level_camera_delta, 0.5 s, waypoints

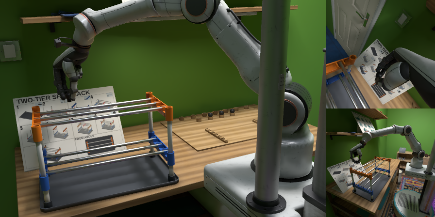R -367 304 1228, -1 100 -3, -73 1 68, 17, tips 20 45 176, 34 84 178, 8 84 178, -14 61 80, -31 59 72. Base. Camera 602, -1 29 96, 100 4 0

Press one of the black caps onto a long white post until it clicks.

R413470424499488502486t501507498i499496498m500496499r499500500l501500500 B500500500
